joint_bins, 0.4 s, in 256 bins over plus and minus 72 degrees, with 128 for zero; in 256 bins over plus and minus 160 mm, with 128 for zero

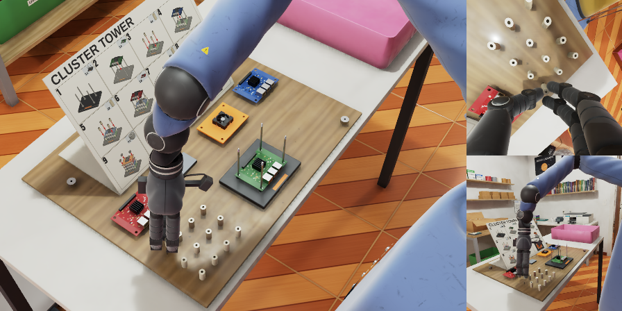R joints 120 2 -114 118 -43 17 60, 501 225 62, -12 19 -98, -84 50 20, 0, tips 0 -12 176, 15 14 178, -15 7 177. Torso joints 554. Camera -79 463 1088, 51 -35 -78, -57 -82 0

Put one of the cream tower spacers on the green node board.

135 141 125 134 128 136 116 1 128 128 128 128 128 128 128 128 128 128
